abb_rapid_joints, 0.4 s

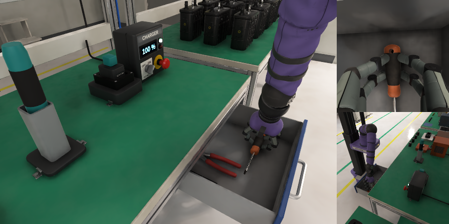R joints 35 62 -18 100 68 5 72, 398 -453 646, 8 -34 -94, -100 0 -8, 14, tips 19 -13 144, 18 17 146, -18 20 146, -18 -20 146. Torso joints 477. Camera 335 176 1166, 47 -67 -58, -83 -56 -3
MoveAbsJ [35.2,62.0,-18.4,100.3,68.5,4.7,71.6], vmax, fine, tool0;
g_MoveTo 13.6;
Set_thumb [19.0,-13.1,144.2];
Set_index [18.4,16.5,146.1];
Set_middle [-18.4,20.4,146.2];
Set_ring [-18.4,-19.8,146.0];
Set_torso [477.2];

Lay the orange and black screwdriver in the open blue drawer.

MoveAbsJ [35.1,62.3,-18.7,100.0,68.5,5.1,71.9], vmax, fine, tool0;
g_MoveTo 10.1;
Set_thumb [18.6,-13.6,144.3];
Set_ring [-18.4,-19.9,146.1];
